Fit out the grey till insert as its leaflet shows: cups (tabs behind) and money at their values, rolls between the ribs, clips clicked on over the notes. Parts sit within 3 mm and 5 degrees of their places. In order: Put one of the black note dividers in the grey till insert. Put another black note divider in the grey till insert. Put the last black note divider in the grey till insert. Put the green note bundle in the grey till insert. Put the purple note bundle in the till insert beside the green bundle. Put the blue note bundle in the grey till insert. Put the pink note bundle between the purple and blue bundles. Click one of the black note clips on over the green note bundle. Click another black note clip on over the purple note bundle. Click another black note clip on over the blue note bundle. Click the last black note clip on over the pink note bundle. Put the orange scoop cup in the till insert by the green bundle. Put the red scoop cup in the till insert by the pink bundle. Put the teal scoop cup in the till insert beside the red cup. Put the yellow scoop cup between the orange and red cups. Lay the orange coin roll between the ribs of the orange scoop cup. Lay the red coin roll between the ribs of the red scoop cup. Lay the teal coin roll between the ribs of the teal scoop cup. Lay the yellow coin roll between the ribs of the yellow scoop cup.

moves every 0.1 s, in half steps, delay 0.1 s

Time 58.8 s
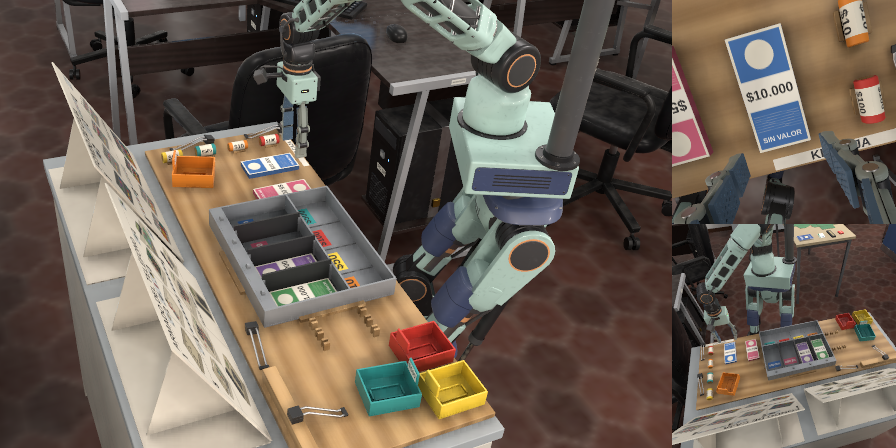C537 R495756673500600500460500591071e535630619

hold
R500516500
R500532500
R500542500
R500542500
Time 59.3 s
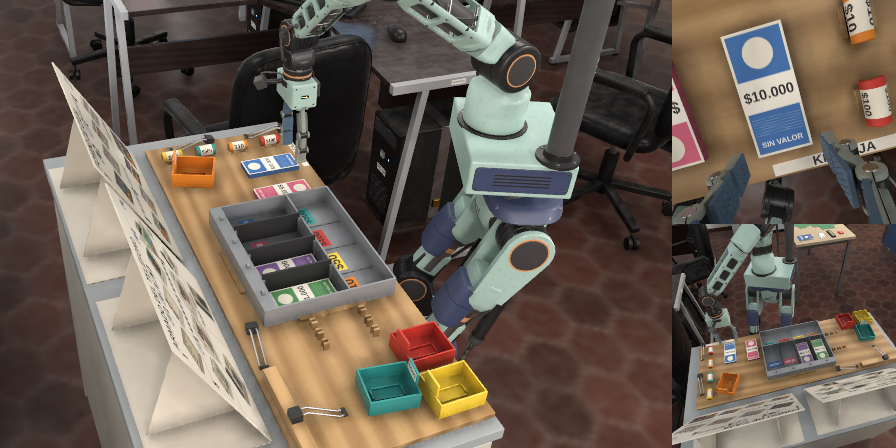C537 R495760673500600500460500592071e534632619

R500528500
R500510500
R500502500
hold
hold
R500500500500500500477
